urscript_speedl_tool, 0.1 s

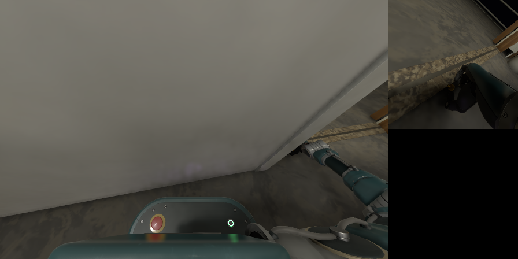R 597 715 362, -5 100 7, 73 -1 69, 19, tips 17 23 106, 17 71 108, 6 44 74, -10 40 66, -22 39 60. Base. Head 0 54. Camera 725, 0 81 59, 100 0 0

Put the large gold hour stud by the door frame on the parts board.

speedl(in_tool([-0.003, -0.004, 0.025, 0.00, 0.00, 0.00]), a=5)
rq_move(205)
set_thumb([0.000, 0.000, 0.000])
set_index([0.000, 0.000, 0.000])
set_middle([0.000, 0.000, 0.000])
set_ring([0.000, 0.000, 0.000])
set_little([0.000, 0.000, 0.000])
set_base([0.000, 0.000, 0.00])
set_head([0.00, 0.00])
